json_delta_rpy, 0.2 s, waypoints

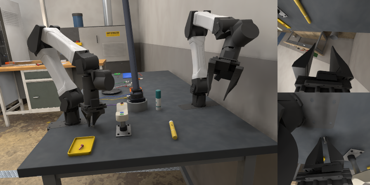R 126 -223 13, 11 -3 -99, -26 96 -6, 16. L 329 203 140, 40 -55 -74, 64 74 -21, 49. Camera 861 -184 332, -94 21 -27, 23 97 -5

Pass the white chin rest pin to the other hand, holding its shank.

{"left": {"position": {"x": -0.1, "y": 0.0, "z": -0.1}, "rotation": {"roll": 0.0, "pitch": 0.0, "yaw": 0.1}}}
